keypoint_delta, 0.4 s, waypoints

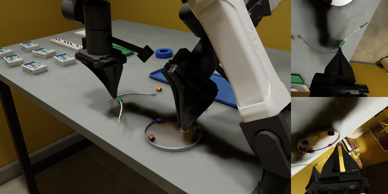R 61 311 497, -61 67 -44, 29 -32 -90, 11. L -86 297 619, -5 100 3, -73 -2 -69, 0. Camera 358, -2 45 89, 100 5 0

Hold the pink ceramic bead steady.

R497486535493476474506492487 L500500500500500500500500500
